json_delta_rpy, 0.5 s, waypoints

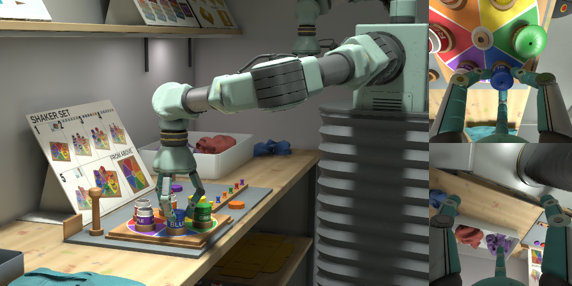R 409 -325 306, 0 0 -100, 0 100 0, 142, tips 0 -82 147, 71 41 147, -71 41 147. L 372 520 72, -1 0 -100, -76 -65 0, 39, tips 0 28 146, 20 -13 145, -28 -10 146. Base. Camera -368 1642 447, 49 -86 -16, -87 -50 0

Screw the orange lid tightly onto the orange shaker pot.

{"right": {"position": {"x": -0.4, "y": 0.6, "z": 0.1}}, "left": {"position": {"x": -1.0, "y": -3.8, "z": 14.4}, "rotation": {"roll": 0.1, "pitch": -0.3, "yaw": 2.1}, "grip": 0.38, "thumb": {"thumb_x": 0.0, "thumb_y": 6.2, "thumb_z": -0.1}, "index": {"index_x": 9.5, "index_y": -4.6, "index_z": 0.6}, "middle": {"middle_x": -3.2, "middle_y": -6.3, "middle_z": 0.6}}, "base": {"forward": -0.1, "left": 0.0, "turn_left": 0.0}}
